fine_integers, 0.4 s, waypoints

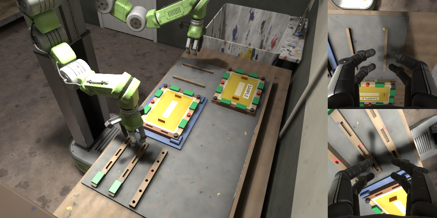R 453 -283 86, 0 1 -100, -86 50 1, 38, tips 18 -27 146, 18 27 147, -18 27 147, -18 -27 147. L 459 314 130, 0 0 -100, 0 100 0, 30, tips 18 23 146, 18 -23 146, -18 -23 147, -18 23 147. Base. Camera 800 -720 813, -31 62 -72, 89 45 0
45311,-28291,8620,-15644,27234,122,3760,1823,-2698,14641,1842,2661,14666,-1842,2659,14677,-1842,-2667,14666,45947,31362,13034,53,31404,55,2967,1821,2315,14637,1842,-2251,14648,-1842,-2263,14654,-1842,2267,14656,0,0,0

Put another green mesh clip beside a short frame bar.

41711,-44397,8189,-21521,22882,-41,3759,1822,-2638,14635,1842,2670,14662,-1842,2654,14673,-1842,-2735,14657,45961,31317,13043,54,31410,57,3006,1821,2393,14670,1842,-2309,14614,-1842,-2224,14656,-1842,2226,14657,-16,-2,0
